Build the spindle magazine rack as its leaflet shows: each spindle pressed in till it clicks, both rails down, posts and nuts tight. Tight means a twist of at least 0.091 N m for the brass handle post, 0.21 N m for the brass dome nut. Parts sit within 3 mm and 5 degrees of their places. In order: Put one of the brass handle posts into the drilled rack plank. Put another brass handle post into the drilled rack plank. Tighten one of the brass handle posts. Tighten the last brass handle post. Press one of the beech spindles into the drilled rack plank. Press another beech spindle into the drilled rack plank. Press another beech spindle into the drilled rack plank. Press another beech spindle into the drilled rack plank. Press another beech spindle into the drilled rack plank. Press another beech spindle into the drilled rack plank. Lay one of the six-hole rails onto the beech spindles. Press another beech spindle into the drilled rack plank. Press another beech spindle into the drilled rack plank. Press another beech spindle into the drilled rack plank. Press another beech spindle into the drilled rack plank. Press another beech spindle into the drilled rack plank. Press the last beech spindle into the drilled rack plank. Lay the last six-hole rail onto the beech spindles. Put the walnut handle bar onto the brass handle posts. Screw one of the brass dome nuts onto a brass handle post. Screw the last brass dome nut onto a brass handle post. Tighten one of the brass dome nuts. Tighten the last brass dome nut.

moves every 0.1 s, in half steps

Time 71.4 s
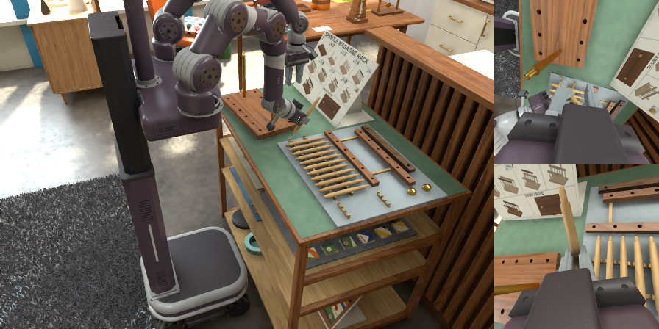C538 R559700577561558553559512420014e516597540 L548675596499600500590501544034e498567593

R507474499519496467500 L531524447
R507474499519498467500 L528522452
R507472499518498465500 L523518461
R507472499518498465500 L511510478
R506474498520498464500 L501502492
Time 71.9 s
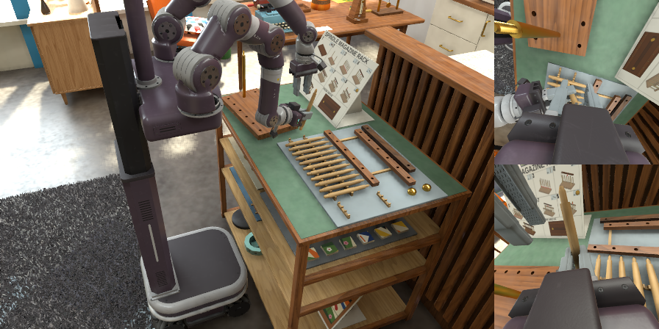C538 R561693576573529562563507423014e516607538 L554680586499600500590501544034e503574587

R507474497520500464500
R506474495518500465500
R506476495515500470500
R505482496511502476500
R502488499506502485500
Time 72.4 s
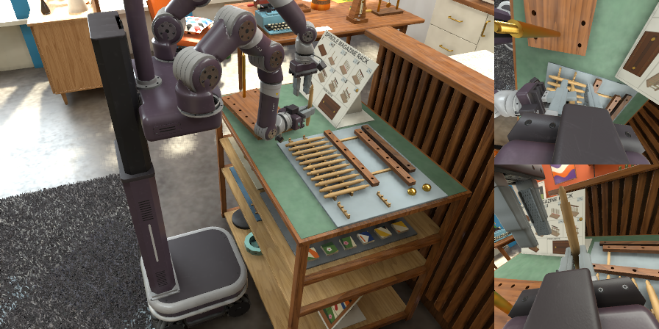C538 R563688575577501564564500423014e516618537 L554680586499600500590500544034e503574587

hold
hold
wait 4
R498498501
hold
hold
